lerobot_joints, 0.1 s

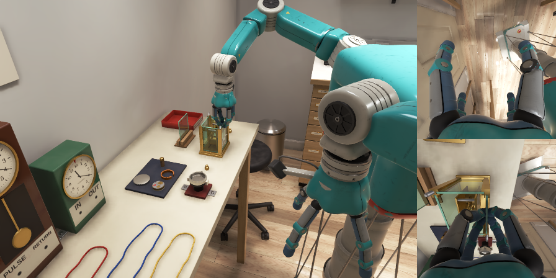R joints 104 66 -110 109 -75 63 119, 440 -271 114, 0 1 -100, -43 90 0, 2, tips 0 -7 123, 8 0 123, 0 8 123, -8 0 123. L joints 82 98 -61 135 -67 91 -9, 299 340 234, 0 0 -100, 40 -91 0, 126, tips 0 73 123, 73 0 123, 0 -73 123, -73 0 123. Torso joints 505. Base. Camera 473 663 604, 2 -86 -51, -100 -1 -3
{"right_j1.pos": 103.7, "right_j2.pos": 66.0, "right_j3.pos": -109.9, "right_j4.pos": 109.0, "right_j5.pos": -75.0, "right_j6.pos": 63.1, "right_j7.pos": 119.4, "right_grip.pos": 2, "right_thumb_x.pos": 0.0, "right_thumb_y.pos": -7.4, "right_thumb_z.pos": 123.1, "right_index_x.pos": 8.0, "right_index_y.pos": 0.0, "right_index_z.pos": 122.8, "right_middle_x.pos": 0.0, "right_middle_y.pos": 7.9, "right_middle_z.pos": 122.9, "right_ring_x.pos": -7.8, "right_ring_y.pos": 0.0, "right_ring_z.pos": 122.6, "left_j1.pos": 81.5, "left_j2.pos": 98.0, "left_j3.pos": -60.6, "left_j4.pos": 134.7, "left_j5.pos": -66.6, "left_j6.pos": 91.2, "left_j7.pos": -9.3, "left_grip.pos": 100, "left_thumb_x.pos": 0.0, "left_thumb_y.pos": 72.7, "left_thumb_z.pos": 123.1, "left_index_x.pos": 72.8, "left_index_y.pos": 0.0, "left_index_z.pos": 123.1, "left_middle_x.pos": 0.0, "left_middle_y.pos": -72.8, "left_middle_z.pos": 123.1, "left_ring_x.pos": -72.8, "left_ring_y.pos": 0.0, "left_ring_z.pos": 123.1, "t1.pos": 504.8, "forward.pos": 0.0, "left.pos": 0.0, "turn_left.pos": 0.0}

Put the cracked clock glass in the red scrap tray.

{"right_j1.pos": 104.3, "right_j2.pos": 66.4, "right_j3.pos": -109.7, "right_j4.pos": 109.1, "right_j5.pos": -74.5, "right_j6.pos": 63.7, "right_j7.pos": 119.2, "right_grip.pos": 0, "right_thumb_x.pos": 0.0, "right_thumb_y.pos": 6.8, "right_thumb_z.pos": 114.6, "right_index_x.pos": -10.1, "right_index_y.pos": 0.0, "right_index_z.pos": 110.5, "right_middle_x.pos": 0.0, "right_middle_y.pos": -11.0, "right_middle_z.pos": 110.3, "right_ring_x.pos": 10.0, "right_ring_y.pos": 0.0, "right_ring_z.pos": 111.2, "left_j1.pos": 81.5, "left_j2.pos": 98.0, "left_j3.pos": -60.6, "left_j4.pos": 134.7, "left_j5.pos": -66.6, "left_j6.pos": 91.1, "left_j7.pos": -9.3, "left_grip.pos": 100, "left_thumb_x.pos": 0.0, "left_thumb_y.pos": 72.7, "left_thumb_z.pos": 123.1, "left_index_x.pos": 72.8, "left_index_y.pos": 0.0, "left_index_z.pos": 123.1, "left_middle_x.pos": 0.0, "left_middle_y.pos": -72.8, "left_middle_z.pos": 123.1, "left_ring_x.pos": -72.8, "left_ring_y.pos": 0.0, "left_ring_z.pos": 123.1, "t1.pos": 504.8, "forward.pos": 0.0, "left.pos": 0.0, "turn_left.pos": 0.0}
